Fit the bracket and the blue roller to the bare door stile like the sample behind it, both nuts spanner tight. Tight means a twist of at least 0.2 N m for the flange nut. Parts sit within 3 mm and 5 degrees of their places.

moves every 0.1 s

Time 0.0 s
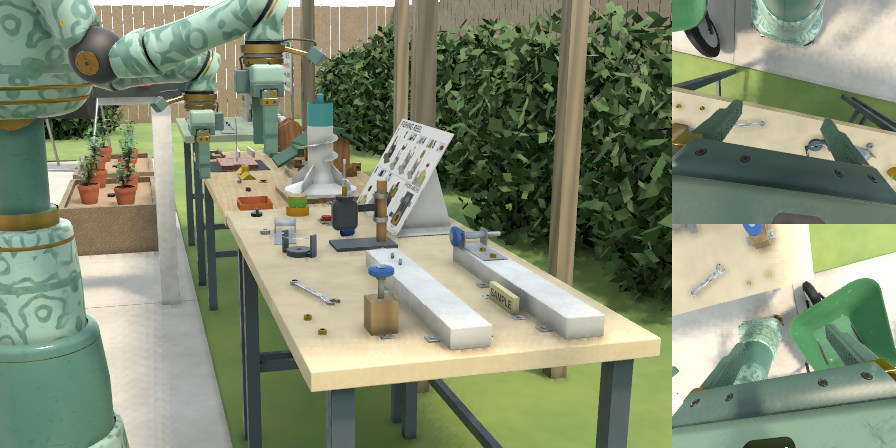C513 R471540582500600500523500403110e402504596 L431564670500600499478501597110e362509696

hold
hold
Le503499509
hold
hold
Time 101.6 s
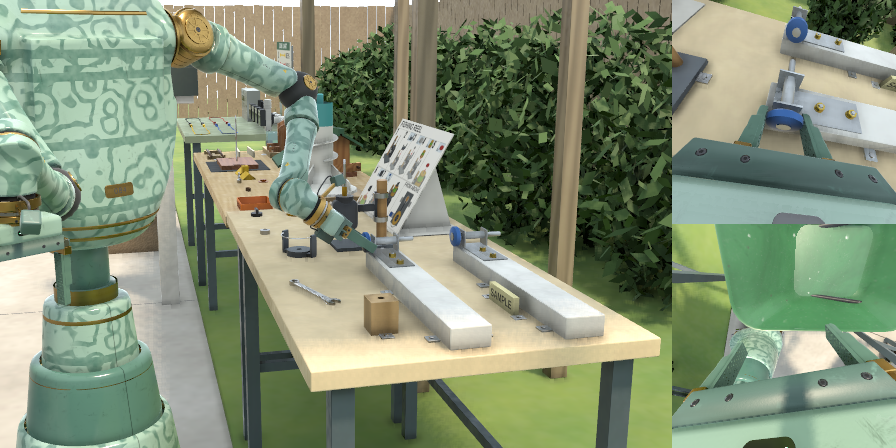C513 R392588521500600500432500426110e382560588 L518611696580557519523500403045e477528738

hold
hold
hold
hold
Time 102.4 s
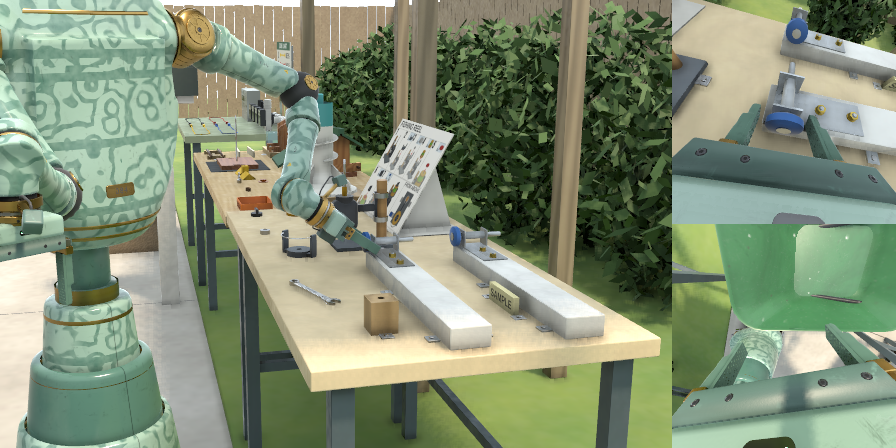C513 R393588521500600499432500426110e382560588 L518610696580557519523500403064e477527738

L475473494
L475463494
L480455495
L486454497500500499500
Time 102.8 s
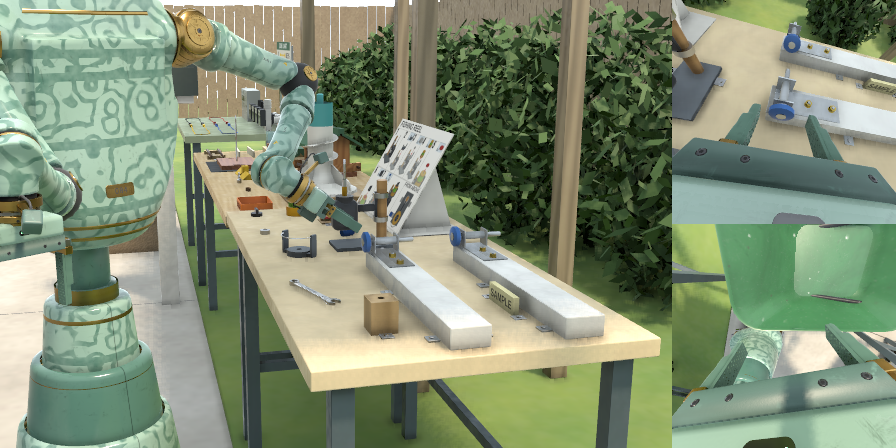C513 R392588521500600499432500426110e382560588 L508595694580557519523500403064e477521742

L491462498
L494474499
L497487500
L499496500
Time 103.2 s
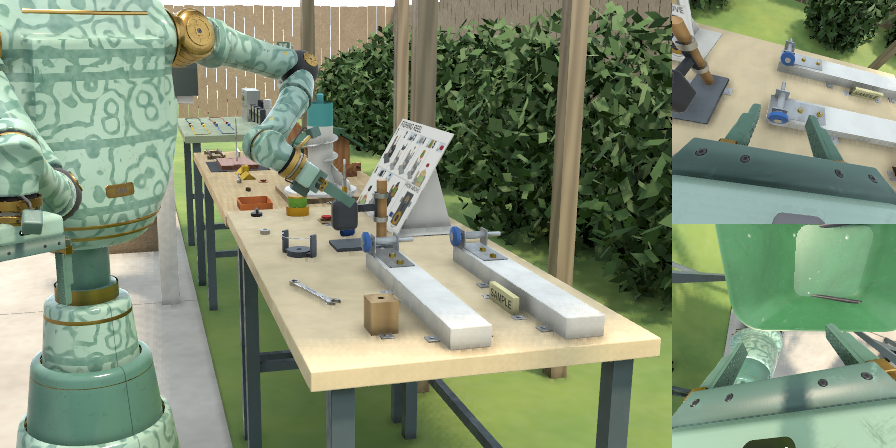C513 R392588521500600499432500426110e382560588 L505584693580557519523500403064e477515744

hold
hold
hold
hold
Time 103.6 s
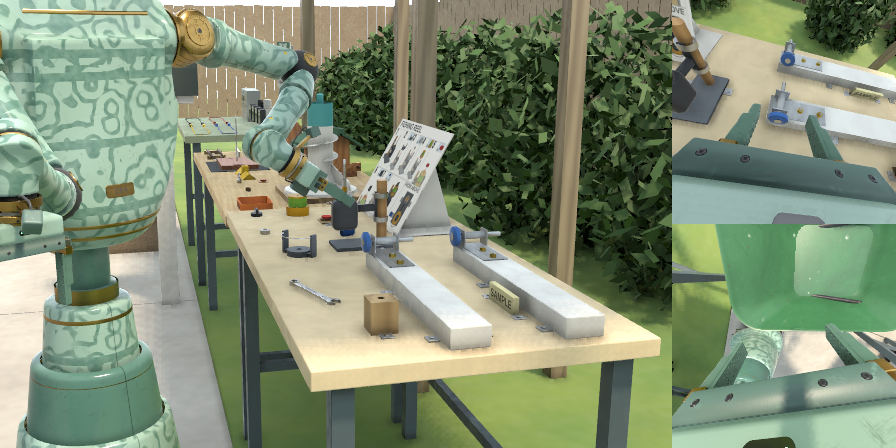C513 R392588521500600499432500426110e382560588 L505584693580556519523500403064e477516744

hold
hold
hold
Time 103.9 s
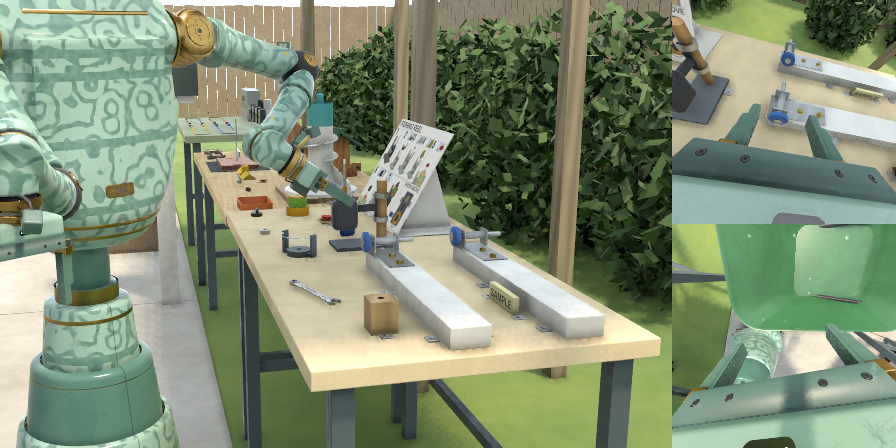C513 R393588521500600499432500426110e382560588 L506584693580556519523500403064e477516744

L500499500
hold
hold
hold
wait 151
done
